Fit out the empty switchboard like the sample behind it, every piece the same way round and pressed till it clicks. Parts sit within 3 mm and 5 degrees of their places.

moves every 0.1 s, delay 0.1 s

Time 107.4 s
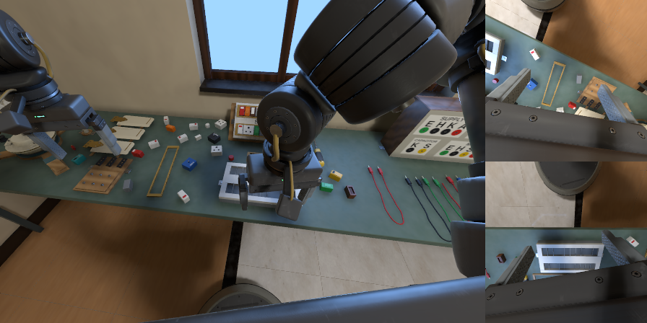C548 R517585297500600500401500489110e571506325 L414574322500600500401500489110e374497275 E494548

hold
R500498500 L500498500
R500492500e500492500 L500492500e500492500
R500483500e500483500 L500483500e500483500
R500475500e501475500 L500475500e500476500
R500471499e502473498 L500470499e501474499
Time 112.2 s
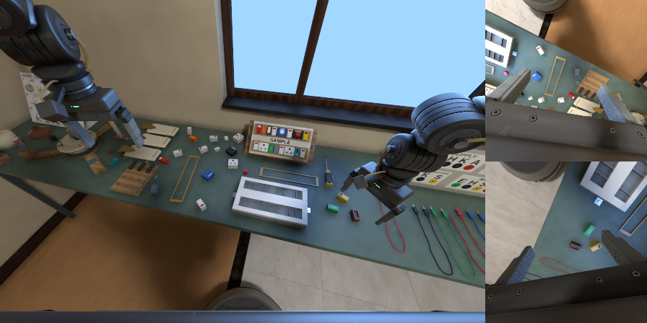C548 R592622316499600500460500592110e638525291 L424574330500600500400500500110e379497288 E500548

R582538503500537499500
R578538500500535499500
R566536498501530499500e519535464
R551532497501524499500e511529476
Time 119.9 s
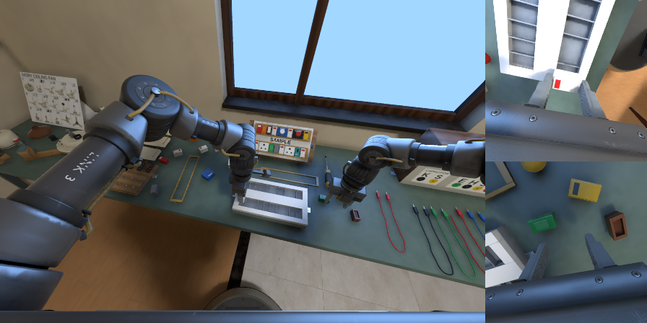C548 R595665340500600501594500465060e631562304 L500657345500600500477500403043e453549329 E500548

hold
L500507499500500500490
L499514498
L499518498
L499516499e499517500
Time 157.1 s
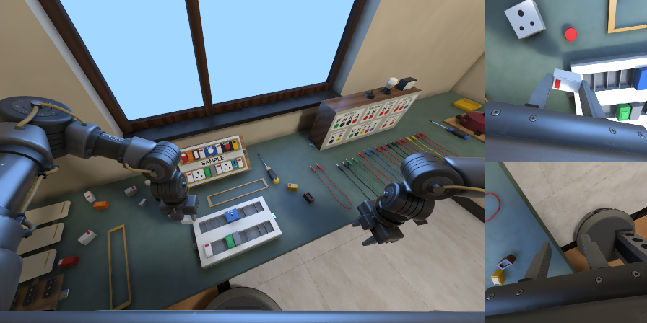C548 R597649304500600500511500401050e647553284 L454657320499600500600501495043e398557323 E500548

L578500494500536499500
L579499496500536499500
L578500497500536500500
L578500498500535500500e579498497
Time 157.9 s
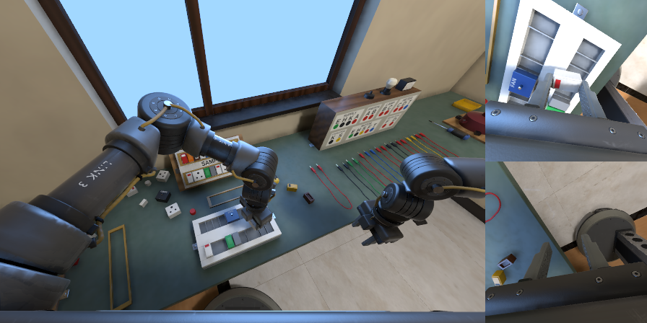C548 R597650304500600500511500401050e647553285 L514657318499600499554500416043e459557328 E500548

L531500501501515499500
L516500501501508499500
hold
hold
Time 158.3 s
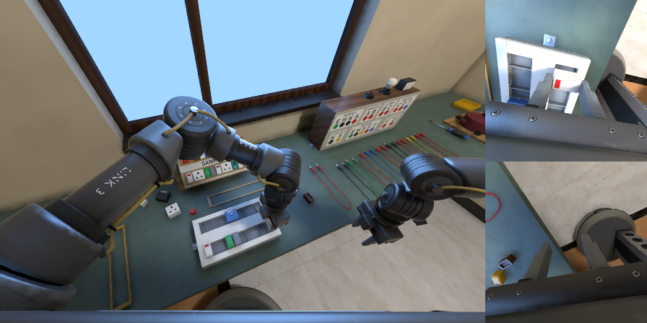C548 R597650304500600500511500401050e647553285 L526657318500600500537500407043e473557323 E500548

hold
hold
L499500500500500499500
L498502500500500498490e493505503
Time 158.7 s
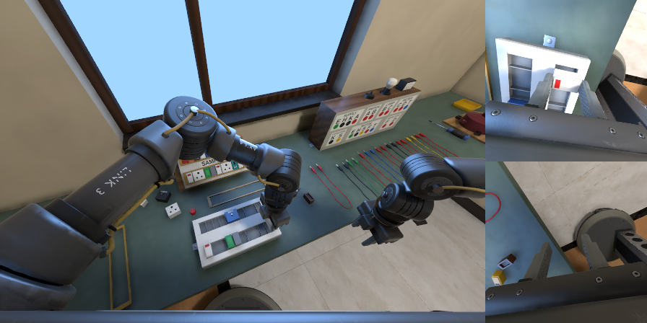C548 R597650304500600500511500401050e647553285 L526657318500600500537500407043e473557323 E500548

L498508500e495511502
L499513500e497519500
L500515500e498521499
L500515499e497520499
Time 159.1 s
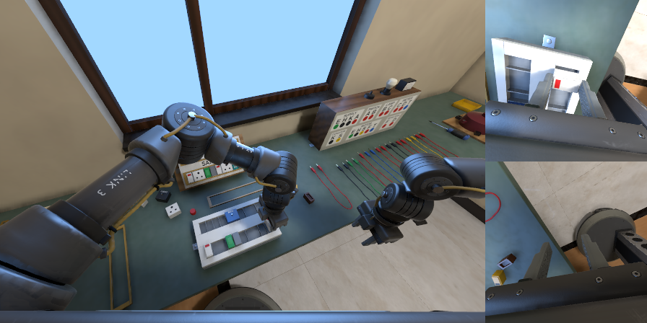C548 R597650304500600500511500401050e647553285 L525661318502600500537499407043e471561324 E500548

L499514500501500500500
L499513500
L500514500
L500515500e500516497
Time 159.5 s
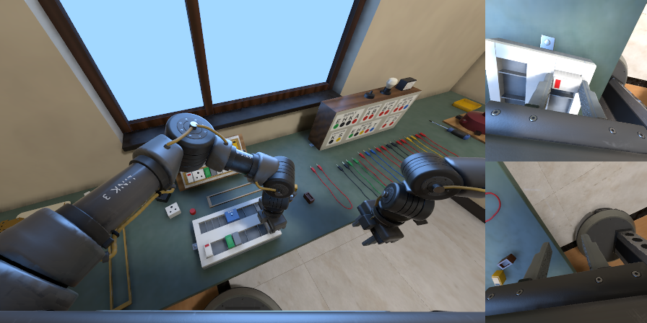C548 R597649304500600500511500401050e647553285 L525666318502600501537500407043e471567323 E500548

L500515500e498519497
L500517500e497521497
hold
hold
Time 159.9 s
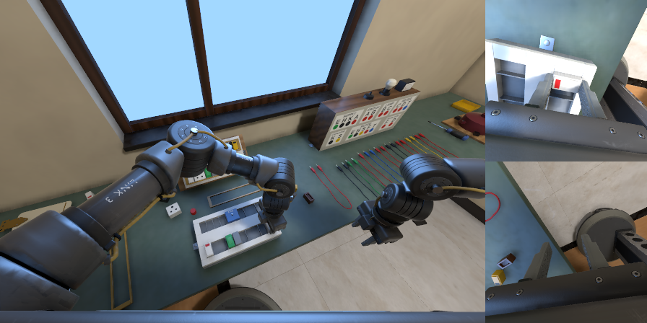C548 R597650305500600501511501401050e648553286 L526667319502600502537501407043e471570324 E500548

hold
L499508500
L499501500499500500510
L499500500499500500507
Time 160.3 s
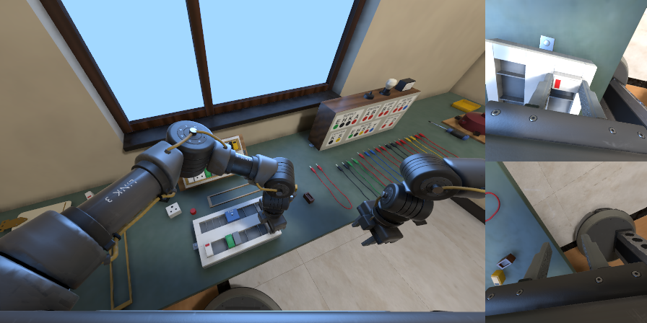C548 R597650304500600500511500401050e647553285 L525666318502600501537501407043e470570324 E500548

hold
L500499499
L500498499
L500494500
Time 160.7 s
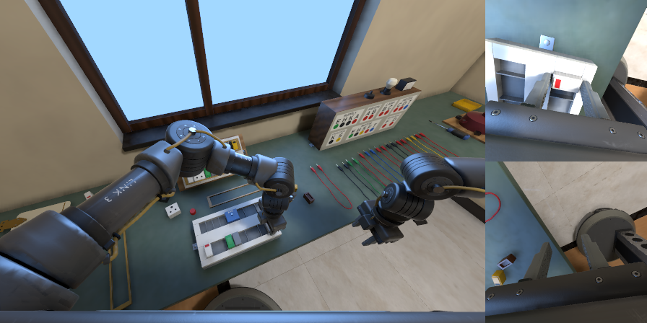C548 R597649304500600500511500401050e647553285 L525666318502600501537500407050e470570323 E500548

L499490501
L497484501500499500500
L492481501500497500500
L479485505500492500500
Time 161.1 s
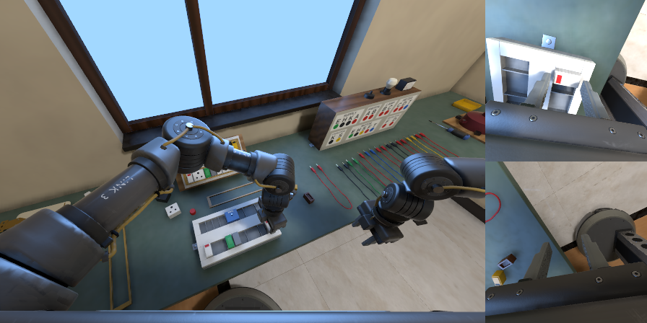C548 R597650304500600500511500401050e647553284 L524662318502600501538500407050e469568324 E500548

L464493510500487500510
L446499516500482500500
L433500519499477500500
L426500521499474500500
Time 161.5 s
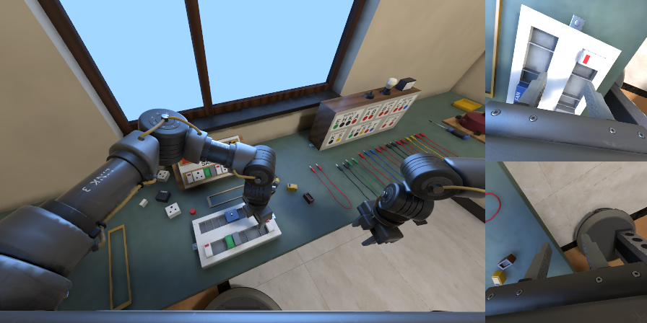C548 R597650304500600500511500401050e647553285 L509659322502600501554500416060e456566328 E500548

L424500521499474501500
L424500521500474501500
L424500521500473501500
L424501521500473500500
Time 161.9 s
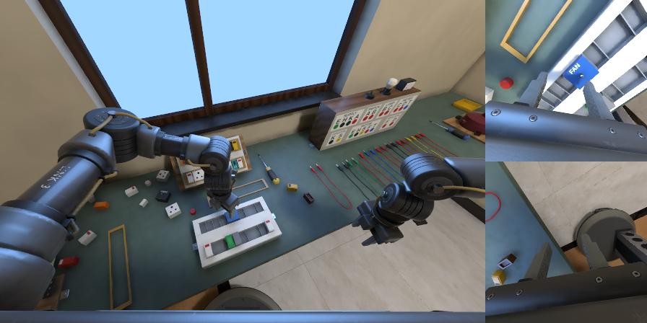C548 R597650304500600500511500401050e647553285 L480659331501600501580500440060e428566330 E500548

L424501521500474500500e432494483
L424500521499474500500e438492480
L424500522499473501500
L424500522500473501500
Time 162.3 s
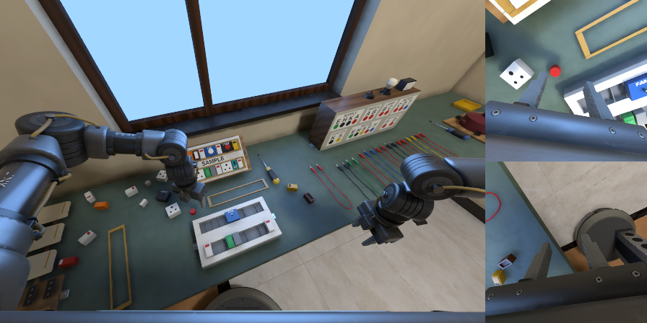C548 R597650304500600500511500401050e648553284 L451659339501600501596499472060e401564324 E500548

L423500522500473501500
L423500521500474500500
L423500521500474500500
L423500521500473500500
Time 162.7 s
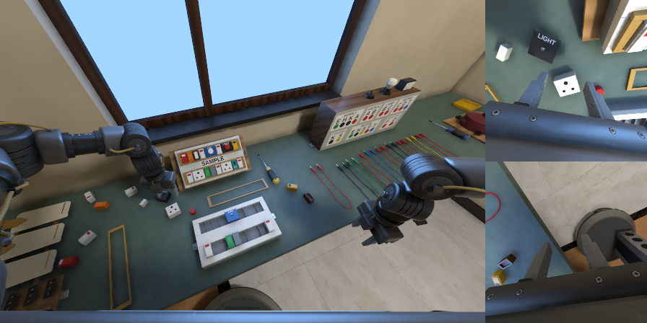C548 R597650304500600500511500401050e647553284 L421659347500600500600500508060e381563313 E500548

L425500522500473500500e478496482
L426500522500474500500
L429502520500475501500
L439509517500479501500
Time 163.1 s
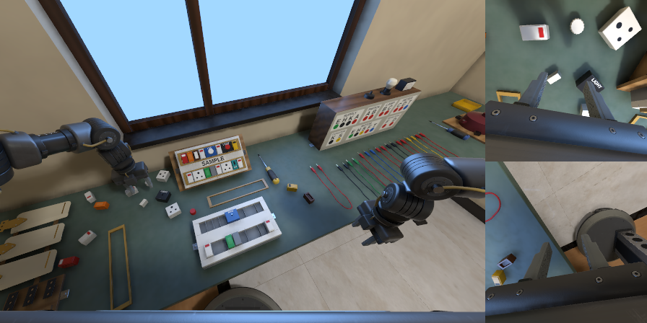C548 R597650304500600500511500401050e647553285 L391659355501600500591499543060e371562306 E500548

L452515513500483501500
L469516509500489500500
L484512505500494500500
L495506502
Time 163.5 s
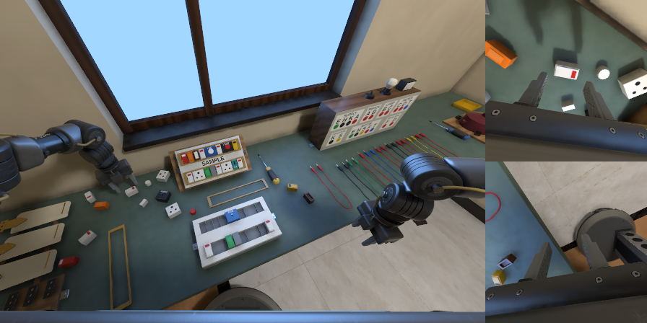C548 R597650304500600500511500401050e648553284 L375664360501600500580500560060e372566306 E500548

hold
hold
hold
hold
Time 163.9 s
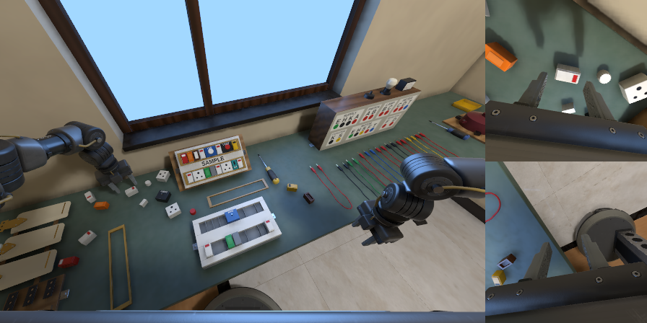C548 R597650304500600500511500401050e647553285 L374665360500600500579500561060e373567306 E500548

L501506501
L502513501
L502518500
L501518500
L501513500500499500500
